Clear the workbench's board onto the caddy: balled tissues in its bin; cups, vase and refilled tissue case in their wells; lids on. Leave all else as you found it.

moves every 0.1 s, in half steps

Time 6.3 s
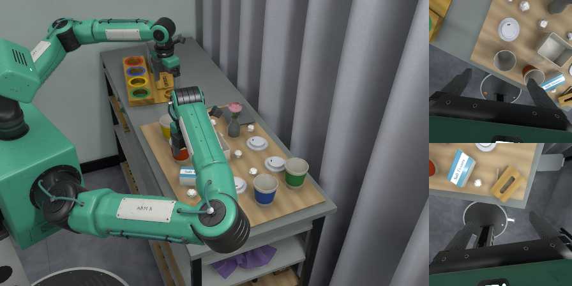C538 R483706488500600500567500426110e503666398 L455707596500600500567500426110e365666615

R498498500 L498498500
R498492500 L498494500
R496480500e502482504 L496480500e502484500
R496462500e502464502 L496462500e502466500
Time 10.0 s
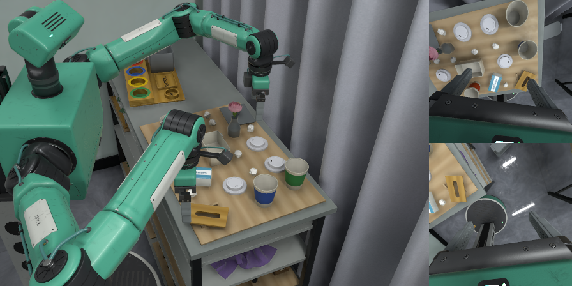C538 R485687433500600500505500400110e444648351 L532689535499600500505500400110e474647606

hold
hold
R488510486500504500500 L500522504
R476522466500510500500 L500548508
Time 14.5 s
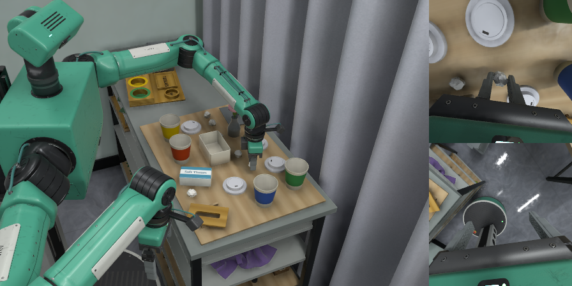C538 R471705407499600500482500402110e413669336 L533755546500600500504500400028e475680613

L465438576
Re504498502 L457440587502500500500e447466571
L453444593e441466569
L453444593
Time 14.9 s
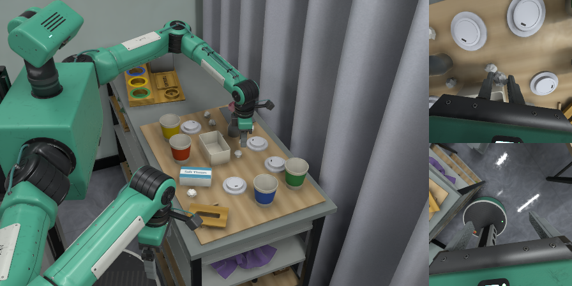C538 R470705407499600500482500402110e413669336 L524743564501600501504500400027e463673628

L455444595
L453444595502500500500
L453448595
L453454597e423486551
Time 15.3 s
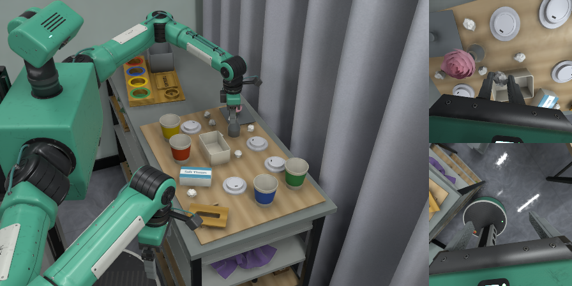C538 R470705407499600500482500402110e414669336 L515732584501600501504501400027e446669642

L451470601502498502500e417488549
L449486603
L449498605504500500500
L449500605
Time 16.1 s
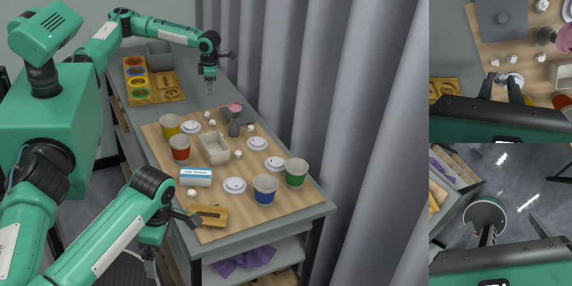C538 R470705408500600500482500402110e414669336 L493730628502600503504503400027e407673658

L449502605502500500500
L449500605504500500500
L449500605
L447500605
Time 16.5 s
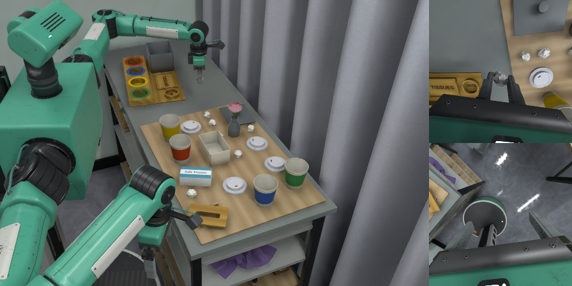C538 R470705408499600500482500402110e414669336 L482731650502600505504504400027e391676660

L447502605502500500500
L447502605
L449500603504500500500
Re502498498 L449500603e460510495
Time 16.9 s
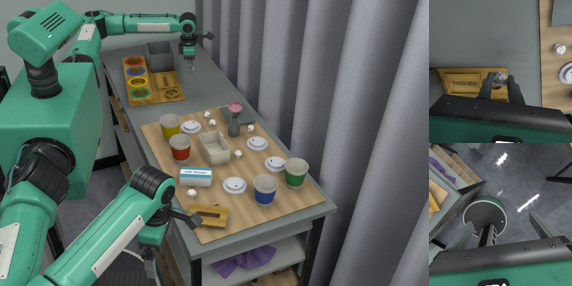C538 R470705408500600500482500402110e414669336 L473731670502600505504505400027e379677659

L449500603e466512496
L449500605
L447502605504498500500
L449500599
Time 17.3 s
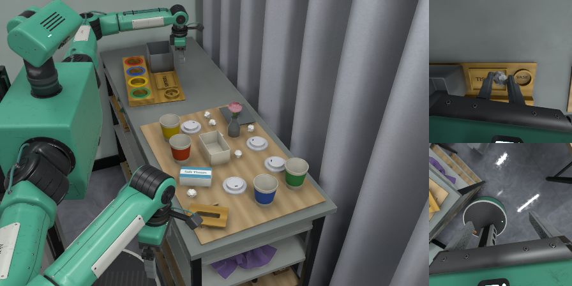C538 R470705408500600500482500402110e414669336 L461732695502600507505507400027e373679658

L459500579
L471498558
L486498530
L494496508
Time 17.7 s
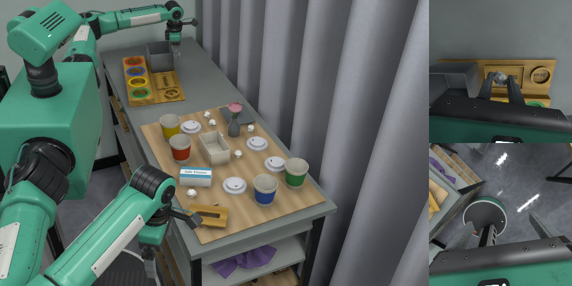C538 R470705408500600500482500402110e414669336 L455733706502600507505507400027e372678658

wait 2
L498498498
hold
L498498496
L500498496
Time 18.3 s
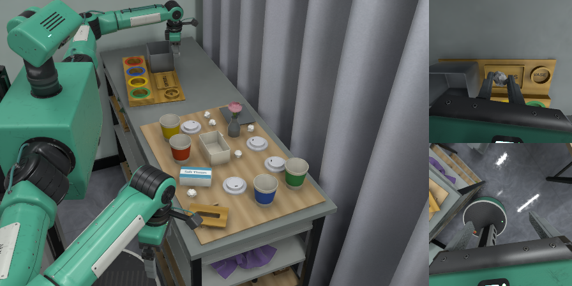C538 R470705408499600500482500402110e414669336 L455732705502600507505507400027e372678658

L500498496
hold
hold
hold
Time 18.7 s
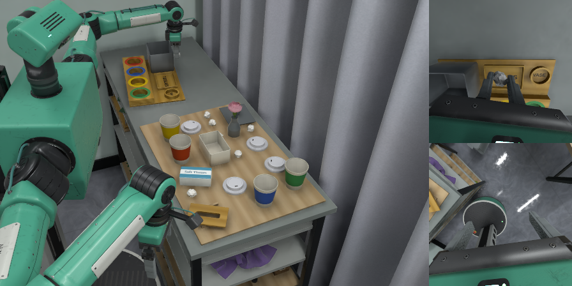C538 R470705408499600500482500402110e414669336 L456733705502600507505507400027e372678658

L488498516
L475498538498500500500
L463500562496500500500
L453500579494500502500
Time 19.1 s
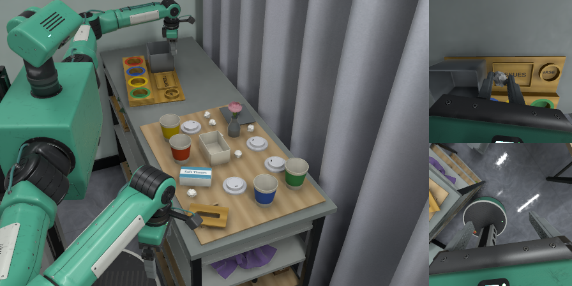C538 R470705408500600500482500402110e414669336 L450733715502600505505505400027e373678658

L447502589494500502500
L447502589494500502500
L453506579496500502500
L463516564498500502500
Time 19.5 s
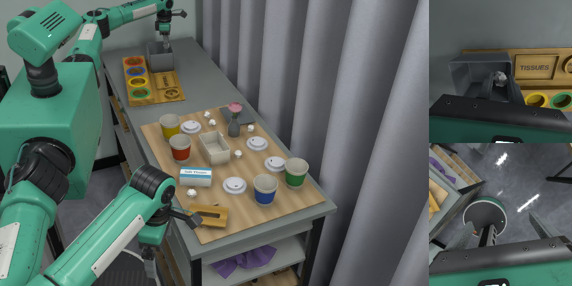C538 R470705408500600500482500402110e414669336 L440735732501600500505500400027e381677659

L475542540
L488568518
L494584506
L496586500500500500500
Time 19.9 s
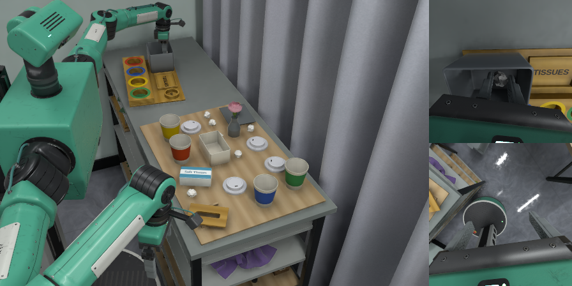C538 R470705408500600500482500402110e414669336 L438750737500600500505500400027e388677660

L498568498
L498544498
L498520498
hold
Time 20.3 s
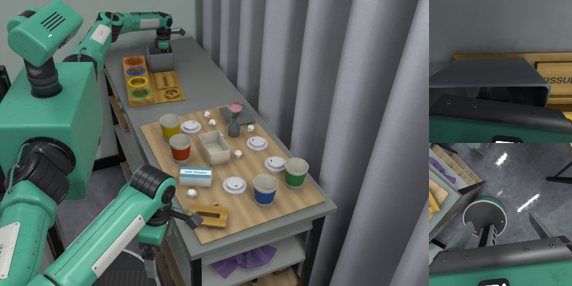C538 R471705408499600500482500402110e414669336 L438759737500600500505499400027e392678660

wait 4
L500496498
hold
hold
hold
L498494498500500500510
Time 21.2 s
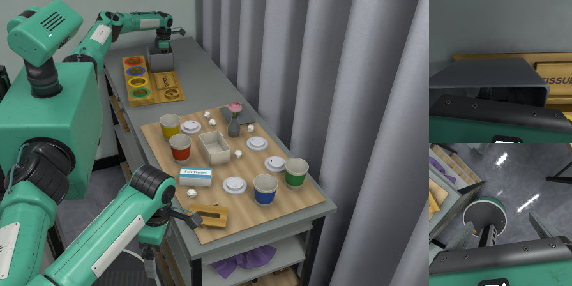C538 R470705408499600500482500402110e414669336 L438759737500600499505499400027e392678660

L498490498
L498472498
L498448498
L498418496
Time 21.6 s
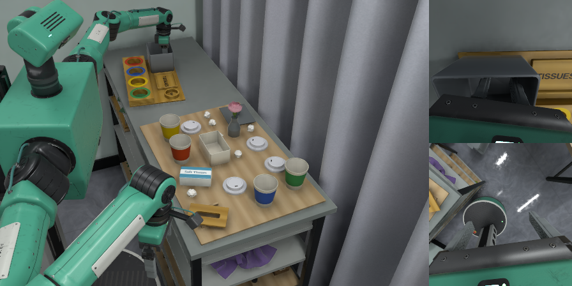C538 R471705408499600500482500402110e414669336 L438751737500600499505499400037e390677660

L500402494
L506414484500502500500
L514438468500506500500
L529468438500510500500
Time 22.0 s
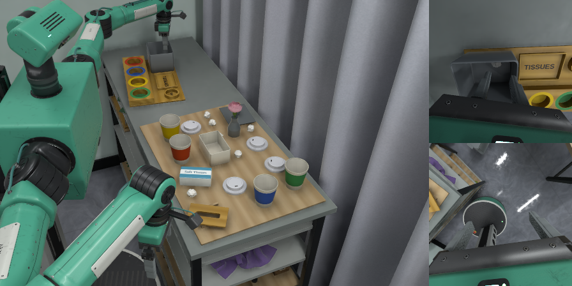C538 R470705408499600500482500402110e414669336 L440735732500600500502500400037e383676659

L541486413500514500519
L547498399500518500500
L551502395498518500500
L553508393498518500500e486504496
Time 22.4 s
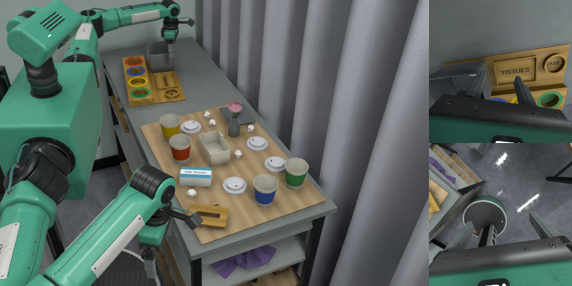C538 R470705408499600500482500402110e414669336 L450735714500600500491500400056e375676659

L551514395498518500500e492506496
L551516395498518500500e500504498
L551516395498518498500e508498500
L551516395498518498500e516500502
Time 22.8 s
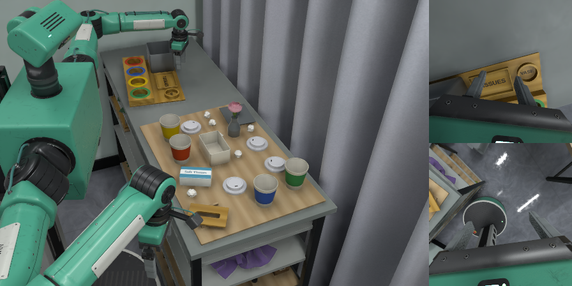C538 R470705408499600500482500402110e414669336 L462739690500600500477500403056e374677658

L551516395498518500500
L551516395498516500500
L549516395500516500500
L549514395500518500500
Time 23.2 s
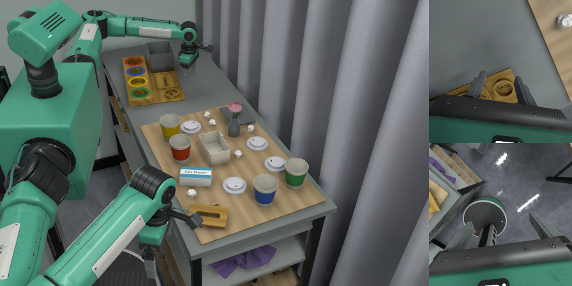C538 R471705408499600500482500402110e414670336 L473743668500600500465500406056e380676659

L549514397498518500500
L551514397498518498500
L551516397498518500500
L549516397500518500500
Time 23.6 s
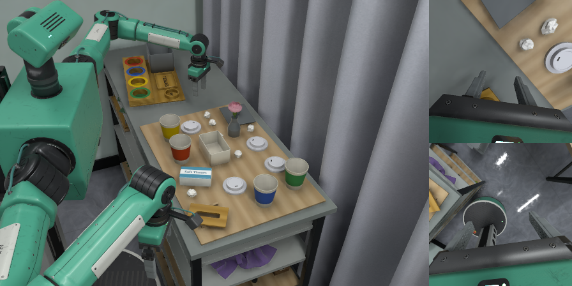C538 R470705408500600500482500402110e414670336 L485746646500600500452500412056e392677660

L547514401500516500500e572500497
L537510418500512498500e560498497
L527506442498510498500e546496497
L512504470
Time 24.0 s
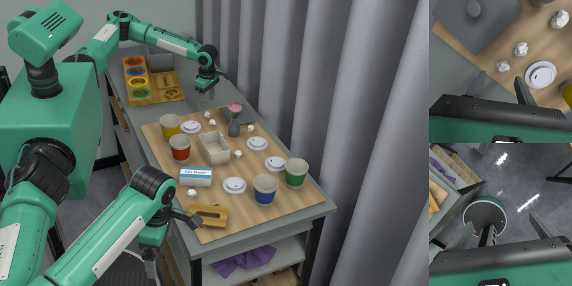C538 R471705408499600500482500402110e414669336 L492749631500600500445500417056e404677659

hold
L498498500500500500500
L498498500
L498502498
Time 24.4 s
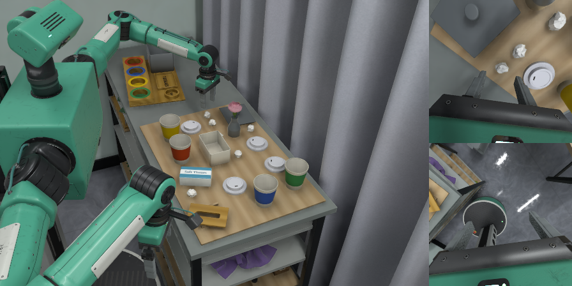C538 R470705408500600500482500402110e414669336 L492749630500600500445500417056e405676659

L496516498
L494534498
L492550498
L494558498
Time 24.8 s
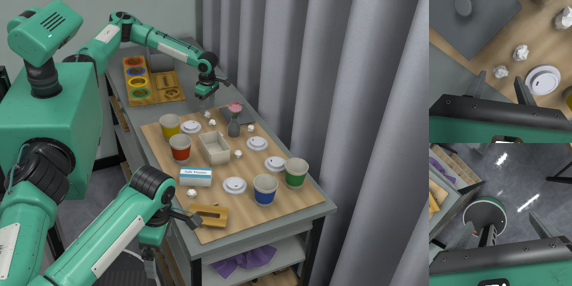C538 R470705408500600500482500402110e414669336 L491757630500600500445500417056e406678658

L496548498
L498534500
L498516500
hold
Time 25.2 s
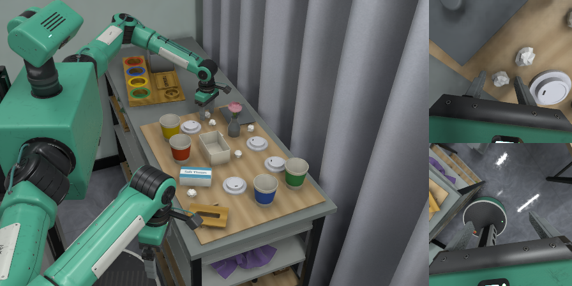C538 R470705408499600500482500402110e414669336 L491764630500600500445500417056e408679658

hold
L498496500502500500464
hold
hold
hold
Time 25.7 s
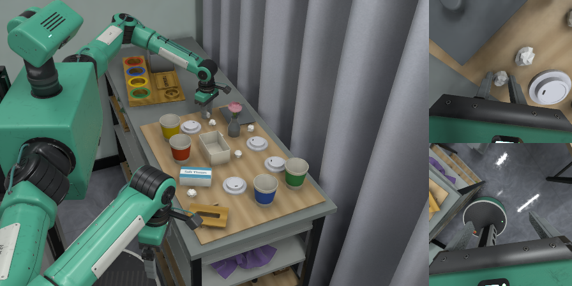C538 R470705408499600500482500402110e414669336 L491764630500600500445500417029e408679658

L498496500
L498484500
L496468504
L488458520500500500492
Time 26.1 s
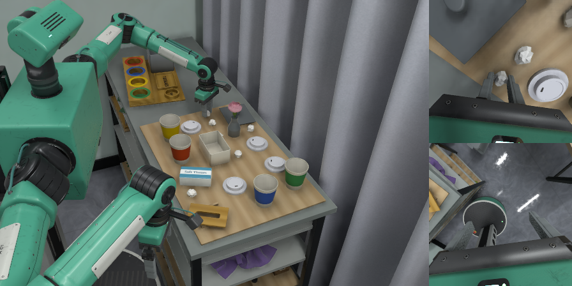C538 R471705408499600500482500402110e414669336 L491760630500600500445500417027e407679658

L475456542
L461462565
L451470585
L445474593500500500504
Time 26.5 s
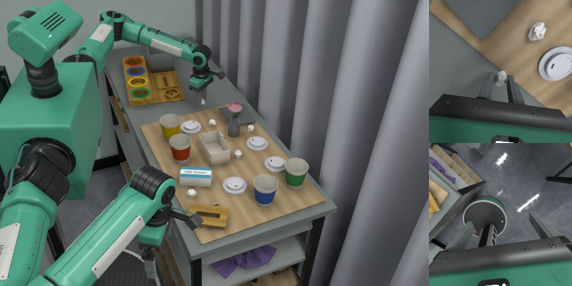C538 R470705408499600500482500402110e414669336 L484753643500600500445500417026e395677660

L447474593
L447474593
L447474593
L445474593
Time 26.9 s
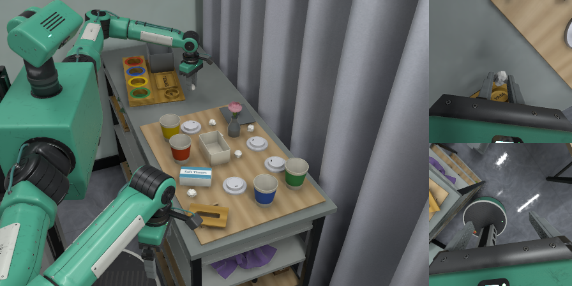C538 R470705408499600500482500402110e414669336 L473748663500600500445500417027e381676659

Re504500500 L447474593e456506495
L447474593
L447474593
L445476593
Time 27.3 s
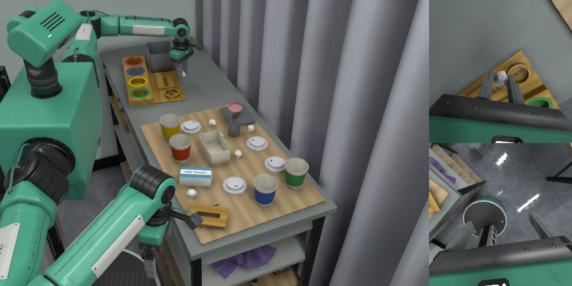C538 R470705408500600500482500402110e414670336 L462742683500600500445500417027e373677658

L447474591
L447474591
L447474593
L445474593e504506498
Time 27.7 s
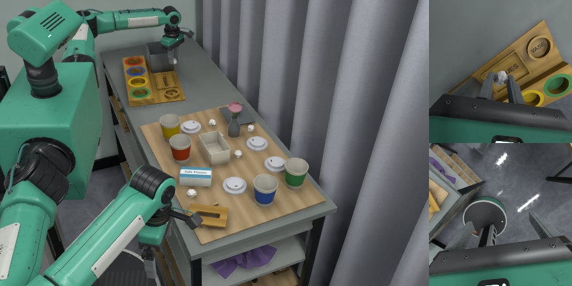C538 R470705408500600500482500402110e414670336 L452738700500600499445500417027e370676658

L445474591
L447480591
L449486587502500502500
L459492571
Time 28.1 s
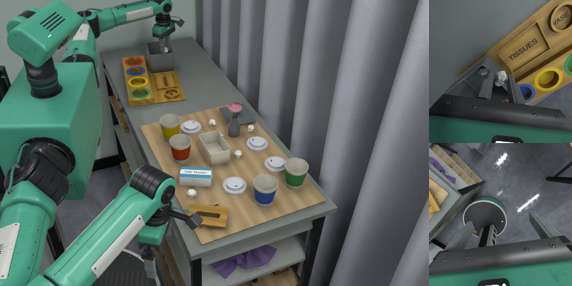C538 R470705408500600500482500402110e414670336 L439734722500600499445500417027e372676658

L471496552
L484496526
L494496506
hold
